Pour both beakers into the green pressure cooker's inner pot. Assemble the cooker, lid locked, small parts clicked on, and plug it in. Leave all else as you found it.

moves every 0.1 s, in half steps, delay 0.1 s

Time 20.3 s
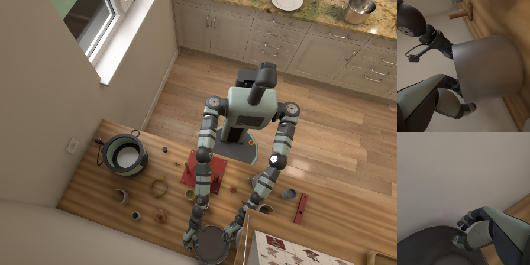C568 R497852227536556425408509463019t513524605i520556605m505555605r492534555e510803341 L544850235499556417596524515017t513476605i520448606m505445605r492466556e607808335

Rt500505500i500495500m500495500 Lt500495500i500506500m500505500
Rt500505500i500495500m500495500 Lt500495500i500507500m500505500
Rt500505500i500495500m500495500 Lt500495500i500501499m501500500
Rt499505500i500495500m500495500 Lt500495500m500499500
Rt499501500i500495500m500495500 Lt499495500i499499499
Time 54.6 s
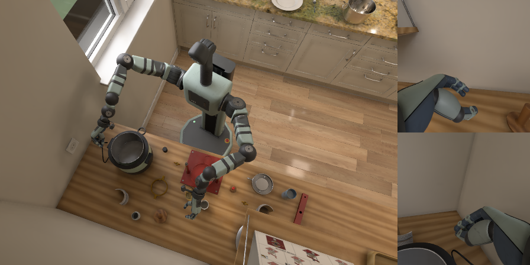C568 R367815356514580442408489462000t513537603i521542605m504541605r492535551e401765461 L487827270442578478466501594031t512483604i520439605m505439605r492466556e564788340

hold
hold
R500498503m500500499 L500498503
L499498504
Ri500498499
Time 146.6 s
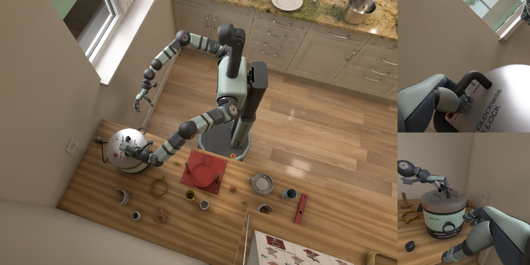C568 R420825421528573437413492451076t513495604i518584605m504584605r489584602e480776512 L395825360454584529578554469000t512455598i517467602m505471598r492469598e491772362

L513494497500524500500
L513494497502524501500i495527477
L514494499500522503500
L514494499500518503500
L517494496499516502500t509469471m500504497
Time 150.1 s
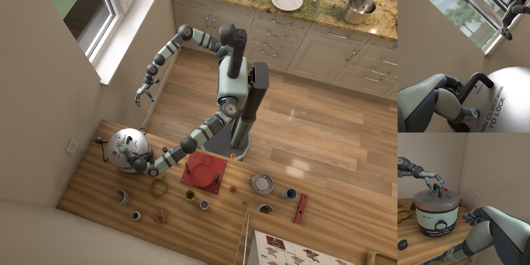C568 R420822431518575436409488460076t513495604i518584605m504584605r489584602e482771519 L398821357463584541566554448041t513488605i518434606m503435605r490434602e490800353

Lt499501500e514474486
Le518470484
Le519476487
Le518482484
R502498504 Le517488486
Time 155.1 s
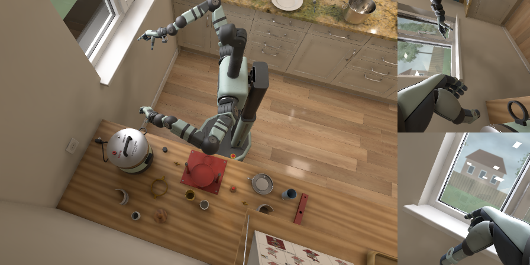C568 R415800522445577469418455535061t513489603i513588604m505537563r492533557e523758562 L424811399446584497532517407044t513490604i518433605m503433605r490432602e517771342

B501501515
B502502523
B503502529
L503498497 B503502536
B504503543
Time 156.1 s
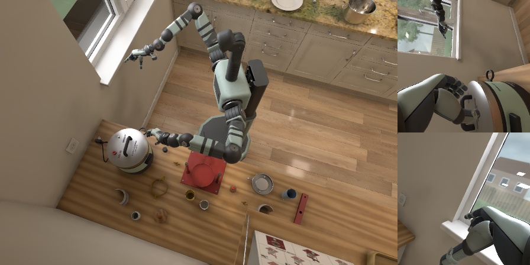C568 R400800478455577455411455512061t513489603i513588604m505537563r492533556e496758547 L441811362449584482555517418044t513490604i518433605m503433605r490432602e542771332

B506505575
B506506578
B507506582
R504498501 B507506584
B507506586
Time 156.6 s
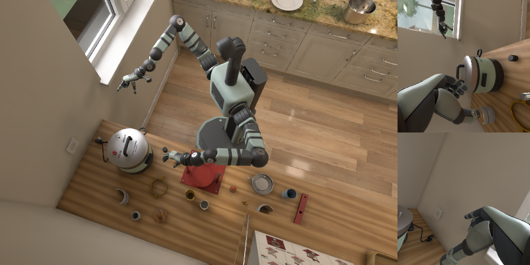C568 R397800429469577444412455487061t513489603i513588604m505537563r492533556e470758522 L468811329456584469576517437044t513490604i518433605m503433605r490432602e573771328

B508507587
B508507589
B508506589
B507506588
B507506587
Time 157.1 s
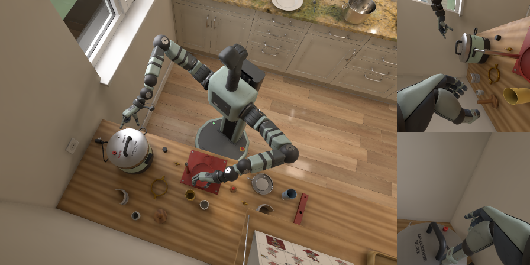C568 R410800374488577438420455460061t513489603i513588604m505537563r492533556e450758486 L509811301468584457592517464044t513490604i518433605m503433605r490432602e609771334

B507507586
B507506584
B507506581
B506505578
B506505574
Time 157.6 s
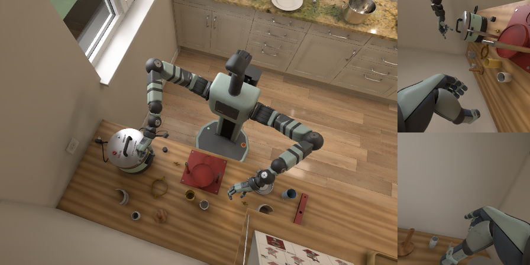C568 R438800329507577437436455438061t513489603i513588604m505537563r492533556e443758447 L554811289482584449598517493044t513490604i518433605m503433605r490432602e640771350

B506505569
B506505564
B505505560
B505504554
B504503548
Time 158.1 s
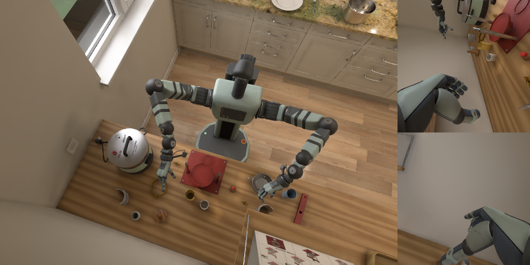C568 R465800302521577440451455425061t513489603i513588604m505537563r492533556e446758415 L588811289493584446597517515044t513490604i518433605m503433605r490432602e661771370

B503502541
B503502535
B503502528
B502502521
B501501514
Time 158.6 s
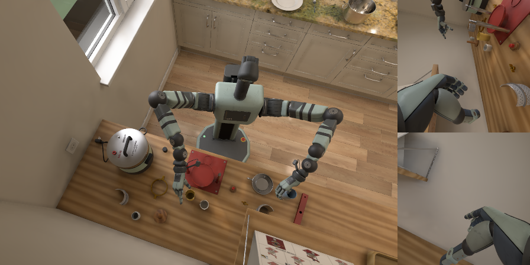C568 R488800288530577444463455419061t513489603i513588604m505537563r492533556e451758397 L611811293502584446594517529044t513490604i518433605m503433605r490432602e670771383

hold
hold
hold
hold
hold
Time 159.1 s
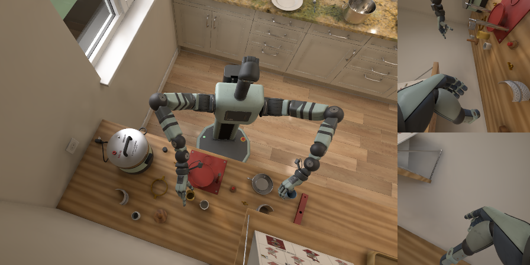C568 R490800286531577444464455418061t513489603i513588604m505537563r492533556e452758395 L614811294503584446594517531044t513490604i518433605m503433605r490432602e672771385

hold
R487508503500506497500t500503501i499497501
R470520501501514493500t500506501i499494501
R449538499500524487500t500509501i500491501
R433552499500532482500i500495500
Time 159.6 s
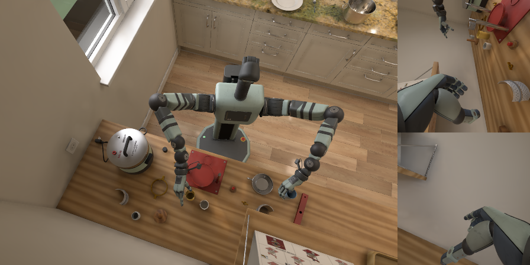C568 R488802286530577443460456420057t513492604i512585605m505537563r492533556e451759394 L614811294503584446594517531044t513490604i518433605m503433605r490432602e672771385

R416568498499540476500t500505500i500496500
R403576498499546473500i500499500
R396578494502550473500t500506501i500493501m500500499r500501499
R394576493503548474500t500502500i500499500m501500500
R391572490504544477500t500505500i500496500
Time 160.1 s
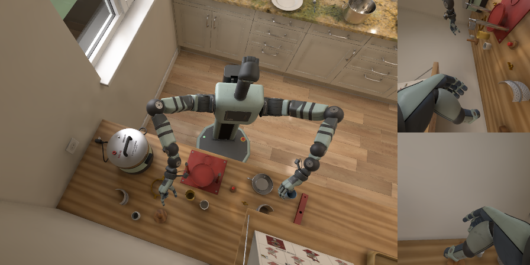C568 R463821284522571433423471444042t513502605i513576606m505537562r492534555e447767391 L613811294503584446594517531044t513490604i518433605m503433605r490432602e672771385

R387570492505542481500t500512500i500490500m500500498r500500498
R386568494507540482500t500499500i500501500m500499500r500500501
R389568493506538484500
R389568493506536484500m500500501
R391566493506534484500
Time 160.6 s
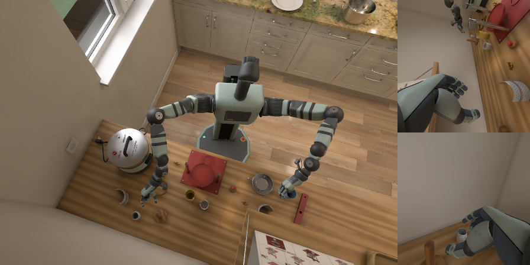C568 R436838281510572431405486472037t513505605i513574606m505536562r492534555e447775383 L613811294503584446594517531044t513490604i518433605m503433605r490432602e672771385

R401564491506532487500
R418558489505528488500
R445548488502522491500
R468532489501514496500
R487516494501508498500
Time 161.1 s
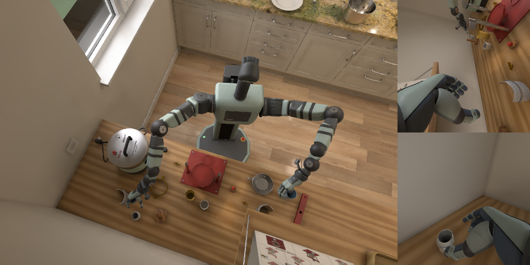C568 R412855278501574433400499499042t513502605i513577606m505537562r492534556e451787372 L613811293503584446594517531044t513490604i518433605m503433605r490432602e672771385

hold
R500498503
hold
hold
hold
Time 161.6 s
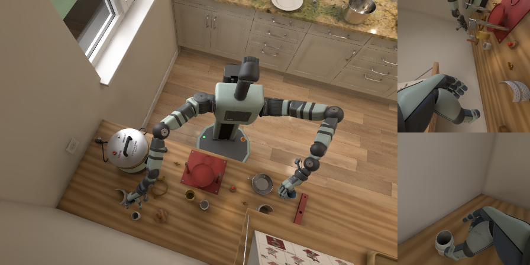C568 R411857277499574433400500501042t513502605i513577606m505537562r492534556e452790369 L613811294503584446594517531044t513490604i518433605m503433605r490432602e672771386

hold
hold
R502496504
hold
hold
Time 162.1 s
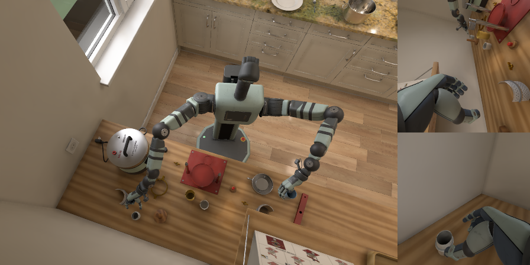C568 R411857277499574433400500501042t513502605i513577606m505537562r492534556e452789369 L613811294503584446594517531044t513490604i518433605m503433605r490432602e672771385

R502498501
hold
R502500501
R501512493
R498526483
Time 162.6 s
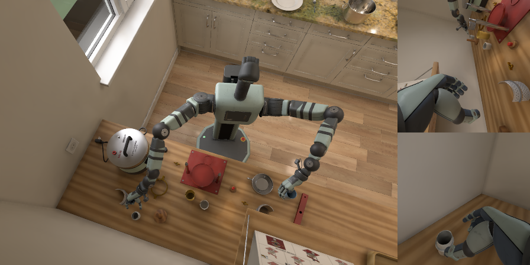C568 R411857277499574433400500501042t513502605i513577606m505537562r492534556e453789369 L613811294503584446594517531044t513490604i518433605m503433605r490432602e672771385

R498532477
R499534476
R499532479
R501528480
R501526483
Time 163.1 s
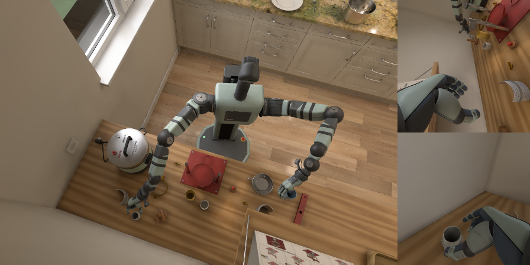C568 R410865271499574433400500501042t513502605i513577606m505537562r492534556e458799362 L613811293503584446594517531044t513490604i518433605m503433605r490432602e672771385

R502522486
R501512493
R501502498
R502498504
hold
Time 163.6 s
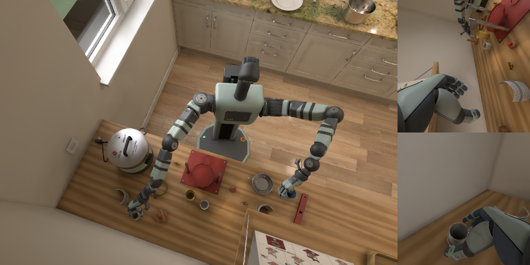C568 R410870267499574433400500501042t513502605i513577606m505537562r492534556e463807358 L613811293503584446594517531044t513490604i518433605m503433605r490432602e672771385

Rt500504500i500497500
hold
R500498503500498500500i500497500
Rt500503500i500497500
Rt500503500i500497500
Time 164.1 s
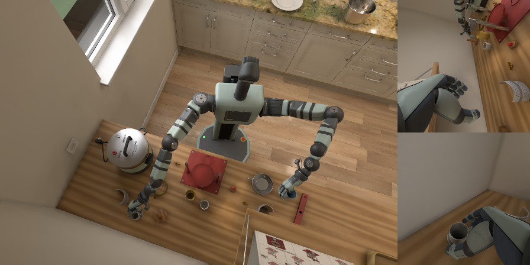C568 R410870267500574433400500500038t513505605i513574606m505537562r492534556e463807358 L613811294503584446594517531044t513490604i518433605m503433605r490432602e672771385

Ri500497500
Rt500503500i500497500
Rt500503500i500496500
Rt500503500
Rt500504500i500496500
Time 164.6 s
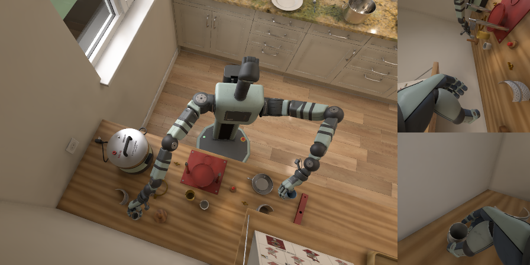C568 R410870267500574433400500500032t513509605i513569606m505537562r492534556e463807358 L613811294503584446594517531044t513490604i518433605m503433605r490432602e672771385

Rt500504500i500495500
Rt500504500i500495500
Rt500504500i500494500
Rt500504500i500494500
Rt500503499i500496499
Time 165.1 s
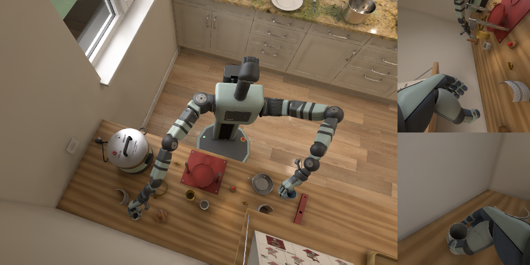C568 R410870267500574433400500500024t513513605i513563606m505537562r492534556e463807358 L613811294503584446594517531044t513490604i518433605m503433605r490432602e672771385

Rt500511498i501489497m500500498r500500498
Rt501519496i502481495m500500497
Rt502522495i503479494r500500497
Rt502523495i503479494m500500497
Rm500500497r500500498
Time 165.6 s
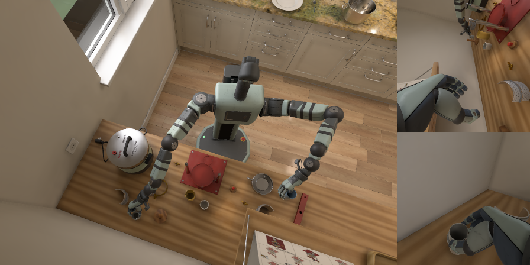C568 R410870267500574433400500500022t513515604i513561605m505537559r492534553e463807358 L613811294503584446594517531044t513490604i518433605m503433605r490432602e672771385

Rr500500498
Rm500500497r500500498
R502494504
R502480504m500500498r500500498
R501460506m500500498r500500498
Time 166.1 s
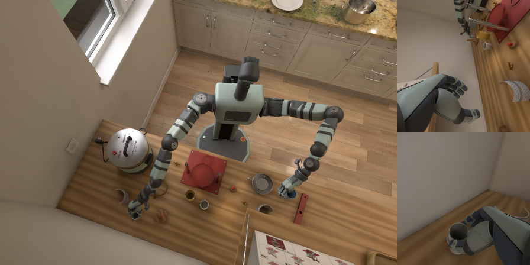C568 R410869267500574433400500500021t513515605i513561605m505537555r492534551e463807358 L613811294503584446594517531044t513490604i518433605m503433605r490432602e672771385

R507436511501498498500
R515416520501494496500m500501498r500501498
R528400531502490494500
R540394543504488493500
R546390548506486492500e465418567
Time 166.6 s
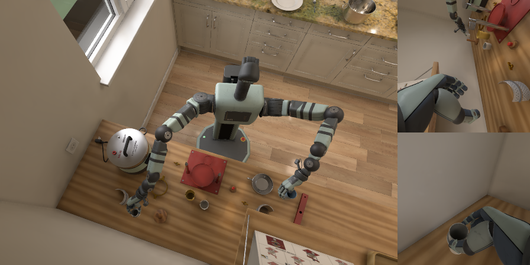C568 R414850272505575434400503495022t513515605i513561605m505538553r492535548e456790365 L613811294503584446594517531044t513490604i518433605m503433605r490432602e672771386

R547392550506486492500r500501499
R548392548506486492500
R548392548505486491500
R548392548504486493500
R548394548504488493500
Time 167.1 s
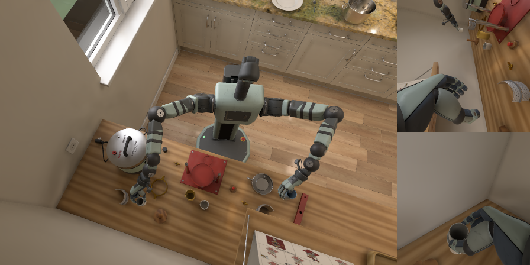C568 R427822284518577439402510483022t513515605i513561605m505538553r492536547e449771383 L613811294503584446594517531044t513490604i518433605m503433605r490432602e672771385

R544402544505490494500
R537414536505490494500
R528436526504492495500
R516458518503494497500
R507480511
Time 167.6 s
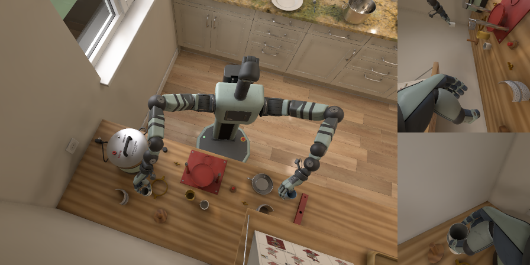C568 R436802293526578443404515476022t513515605i513561605m505538553r492536547e450761393 L614811294503584446594517531044t513490604i518433605m503433605r490432602e672771385

R503492505
hold
hold
B500500499
B498504492
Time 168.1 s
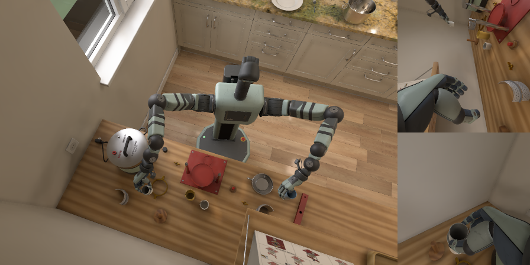C568 R437800294528578444405516475022t513515605i513561605m505538553r492536547e451760394 L613811294503584446594517531044t513490604i518433605m503433605r490432602e672771385

B494511479
B489519463
B485526449
B482531438
B480536430
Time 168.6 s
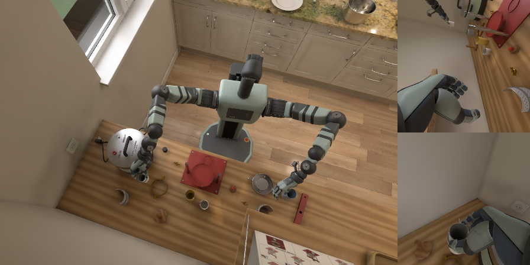C568 R430800313521578441402516486022t513515605i513561605m505538553r492536547e454760408 L605811292496584446597517520044t513490604i518433605m503433605r490432602e674771379

B479538425
B479539424
R501500498t503523494 B480537427
B482534433
B484529442
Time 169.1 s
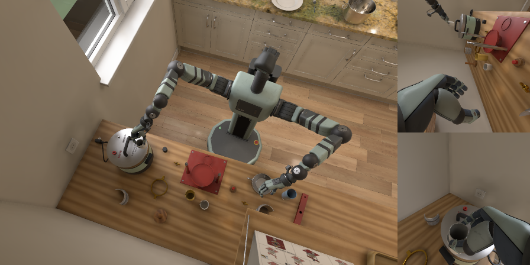C568 R424800360505578438402516512022t513515605i513561605m505538553r492536547e472760444 L587811293482584449598517494044t513490604i518433605m503433605r490432602e676771359

B487523454
B491516468
B496508484
hold
hold
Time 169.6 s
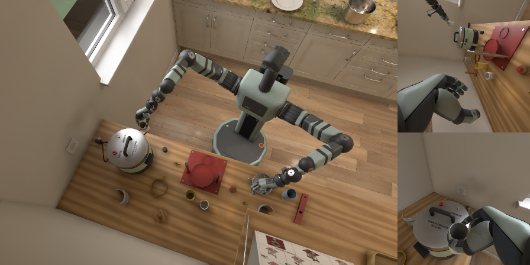C568 R425799381497578438404515524022t514515604i513561605m505538553r492536547e485760462 L579811295476584451597517481044t513490604i518433605m503433605r490432602e674771347

hold
hold
hold
hold
hold
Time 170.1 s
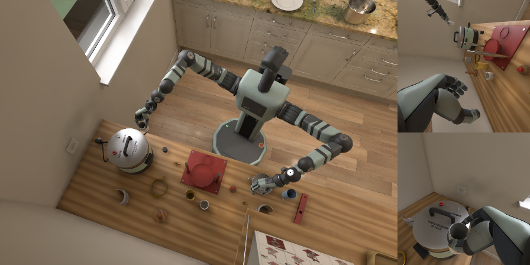C568 R425800381497578438404516524022t514515604i513561605m505538553r492536547e485760462 L579811295476584451597517482044t513490604i518433605m503433605r490432602e674771347

hold
hold
hold
R501514514499506502500t501522494
R498532527497514503500
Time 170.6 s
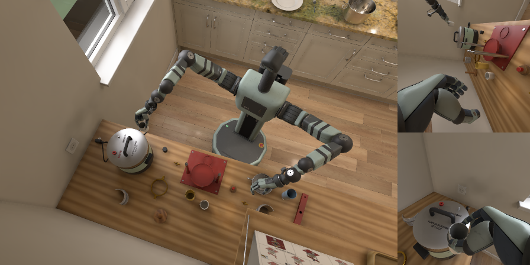C568 R425800381497578438404516524022t514515604i513561605m505538553r492536547e485760462 L579811295476584451597517482044t513490604i518433605m503433605r490432602e674771347

R494554547497524503500
R490572562496530502500
R485590568498532506500
R479600566501530511500
R479598550504528517500
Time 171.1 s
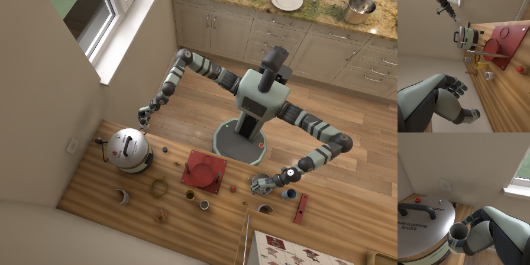C568 R421818394479576439412512545022t513515604i513561605m505538553r492536547e482767470 L579811295476584451597517482044t513490604i518433605m503433605r490432602e674771347

R479584532505526519500
R483564512506520515500
R488544498504512508500
R495522496502504504500
hold
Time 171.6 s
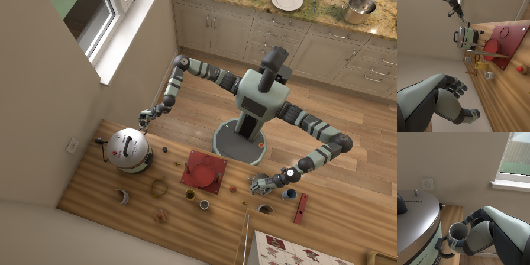C568 R416835399461575446420501560022t513515604i513561605m505538553r492536547e478772464 L579811295476584451597517482044t513490604i518433605m503433605r490432602e674771347

hold
hold
hold
R502498501
hold
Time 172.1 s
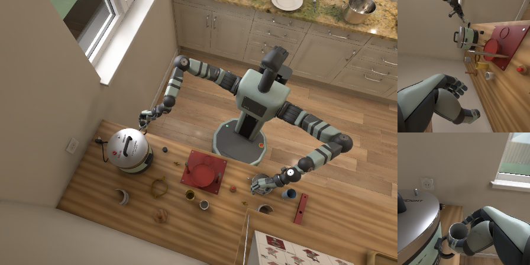C568 R416836399460575447420500560022t513515604i513561605m505538553r492536547e478772463 L579811295476584451597517482044t513490604i518433605m503433605r490432602e674771347

hold
R497500495497500500500
R490500484
R488502477498500499500
R491502477498500499500
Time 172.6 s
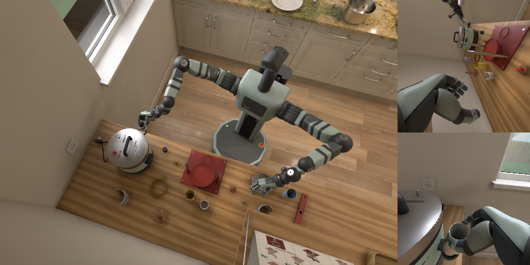C568 R414836397460574446420501560022t513515604i513561605m505538553r492536547e478773462 L579811295476584451597517482044t513490604i518433605m503433605r490432602e674771347

R493506484497500500500
R498508493497500500500
R500506500
hold
hold
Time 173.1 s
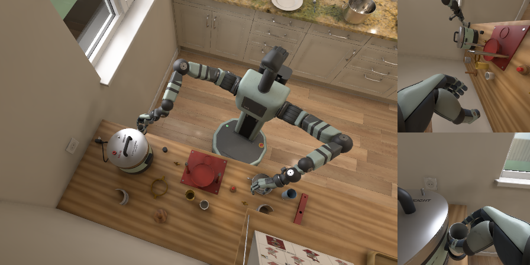C568 R413838394461573445420502560022t513515604i513561605m505538553r492536547e477773458 L579811295476584451597517482044t513490604i518433605m503433605r490432602e674771347

hold
hold
R502500501
R502504501
R502508501
